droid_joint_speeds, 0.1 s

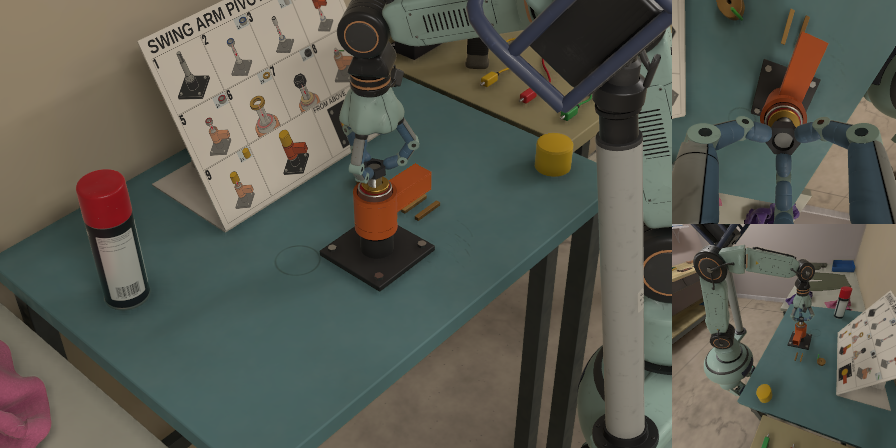R joints -28 3 94 -5 75 -140, 379 185 170, 0 -1 -100, -98 20 0, 28, tips 0 -23 132, 19 10 131, -19 10 132. Torso joints 247. Base. Camera -506 1112 1104, 56 -53 -63, -72 -70 -5

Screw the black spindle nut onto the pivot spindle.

[0.01, 0.02, 0.05, 0.00, -0.06, 0.00, 0.91, 0.000, 0.000, 0.000, 0.000, 0.000, 0.000, 0.000, 0.000, 0.000, 0.000, 0.000, 0.000, 0.00]
